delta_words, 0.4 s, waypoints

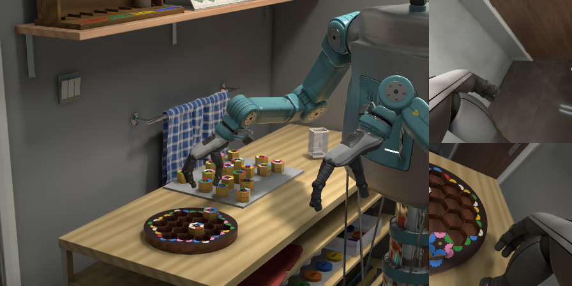R -25 675 1835, 0 100 5, -99 0 -13, 45, tips 15 17 124, 21 77 125, 4 77 126. L 246 508 1299, 0 100 0, 89 0 46, 96, tips 15 12 123, 21 -106 124, 4 -106 125. Base. Camera 767, 0 29 96, 100 0 0

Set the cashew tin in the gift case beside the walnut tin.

R right 16 away 153 tipaway 1 ccw 12t499499500i500500500m500500500 L right 0 tipaway 0 B500500500
